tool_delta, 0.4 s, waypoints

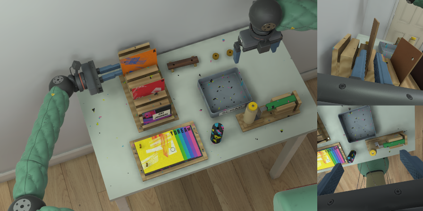R 245 1347 772, 0 100 0, 95 0 30, 110. L -200 1575 847, 94 0 33, 33 -3 -94, 16. Base. Camera 1708, -3 91 41, 100 4 0

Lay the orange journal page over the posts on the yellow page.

R500500500500500500500 L501499526500500500500 B500500500
